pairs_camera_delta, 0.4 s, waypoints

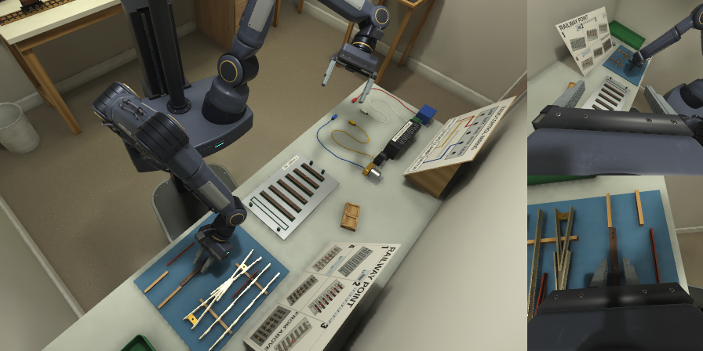R -197 280 984, -48 80 36, -73 -60 33, 27. L 234 -249 916, -40 92 -1, -91 -40 -6, 110. Base. Camera 1015, 7 -55 -83

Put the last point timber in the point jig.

R: position x=+0 y=+0 z=+0 grip=-26 | L: position x=+0 y=+0 z=+0 | base forward=+0 left=+0 turn_left=+0.0
